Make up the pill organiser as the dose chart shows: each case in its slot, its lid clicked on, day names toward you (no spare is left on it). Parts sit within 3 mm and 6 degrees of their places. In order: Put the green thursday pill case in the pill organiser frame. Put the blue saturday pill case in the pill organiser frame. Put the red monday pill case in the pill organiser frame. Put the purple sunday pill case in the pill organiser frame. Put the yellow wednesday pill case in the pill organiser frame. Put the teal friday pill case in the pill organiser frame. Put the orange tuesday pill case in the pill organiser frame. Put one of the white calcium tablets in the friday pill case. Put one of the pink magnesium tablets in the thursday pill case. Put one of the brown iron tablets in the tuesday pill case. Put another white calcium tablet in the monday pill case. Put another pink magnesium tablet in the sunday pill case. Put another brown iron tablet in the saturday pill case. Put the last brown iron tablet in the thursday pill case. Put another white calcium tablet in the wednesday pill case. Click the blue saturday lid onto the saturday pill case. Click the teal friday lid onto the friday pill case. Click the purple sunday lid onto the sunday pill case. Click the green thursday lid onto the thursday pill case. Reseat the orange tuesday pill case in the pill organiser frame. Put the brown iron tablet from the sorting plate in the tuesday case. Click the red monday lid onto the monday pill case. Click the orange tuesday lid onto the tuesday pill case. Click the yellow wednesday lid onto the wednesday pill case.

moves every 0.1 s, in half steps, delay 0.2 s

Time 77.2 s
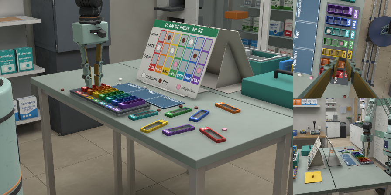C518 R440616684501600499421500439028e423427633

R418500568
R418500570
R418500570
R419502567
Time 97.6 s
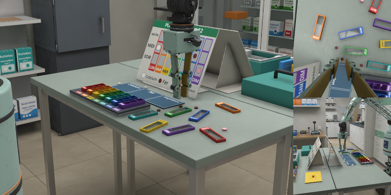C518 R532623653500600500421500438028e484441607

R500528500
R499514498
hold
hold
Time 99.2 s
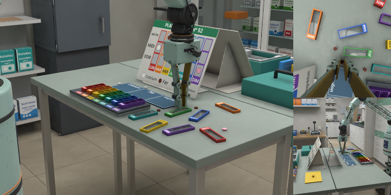C518 R532630652500600500421500438013e486445608

R448438504
R423460503
R410484503
R402498506
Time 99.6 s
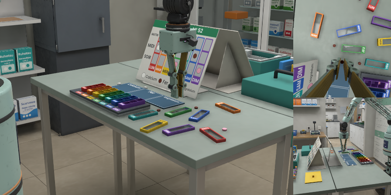C518 R525617653501600501421501439013e477433606

R400500505
R399500503
R401502503
R403502503
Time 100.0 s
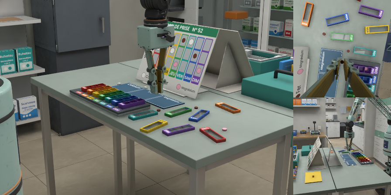C518 R503616653501600501421501439013e465427611

R411506504
R432518503
R456526502
R480524501
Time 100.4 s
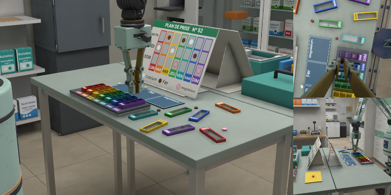C518 R483617654502600500421502438013e455425616

R494512501
R499504498
hold
hold
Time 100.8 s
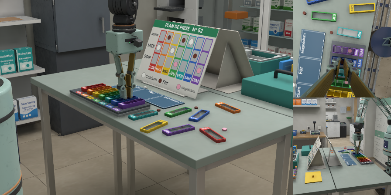C518 R479621654501600500421500438013e455427618

hold
R501500502500500500509
hold
R500500500
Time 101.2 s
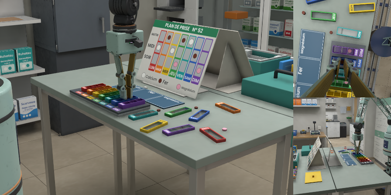C518 R479621654500600500421500439013e455427618

hold
R507492496500504500500
R519478493500512500500
R541472484500530500505
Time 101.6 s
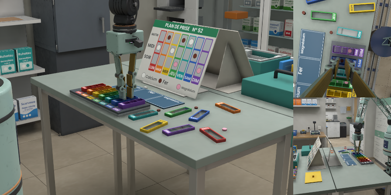C518 R479621654500600500421500439023e455427617

R569480472500554500500
R589494464500572500500
R597500461500578500500
R588504465500570500500
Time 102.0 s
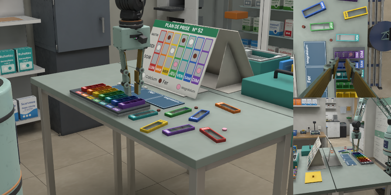C518 R491616650500600500406500465028e463425610

R571508471499556498500
R548510480499542498500
R523512488498526496500
R511512495498512496500
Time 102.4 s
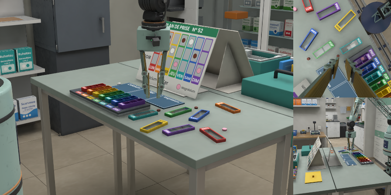C518 R508617643499600500401499514028e473428604

hold
hold
hold
hold
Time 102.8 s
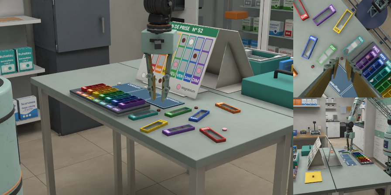C518 R510619642499600500403499523028e474429604

R501520502
R501538502
R501548502
R499544498
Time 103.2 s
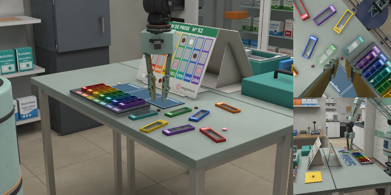C518 R510622642500600500402500522028e476432606

R499530498
R500514500
hold
R500500500502500499485
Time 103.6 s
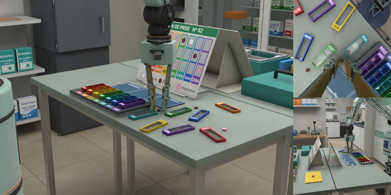C518 R511630642499600499402500522028e478437609

hold
hold
hold
hold
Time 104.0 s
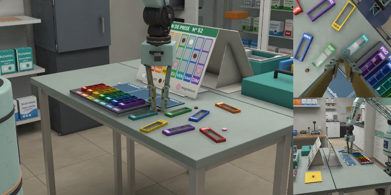C518 R510630642500600500402500522013e478437609

hold
R500478500
R496454504
R479436517500496500500
R462438537500494500500
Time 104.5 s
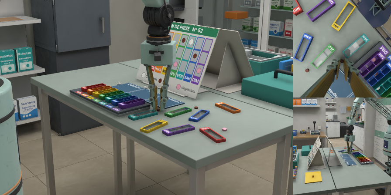C518 R510627642500600500402500522013e476433607

R442460554498492501500
R431484563498490501500
R425500569498490501500
R425500569498492501500
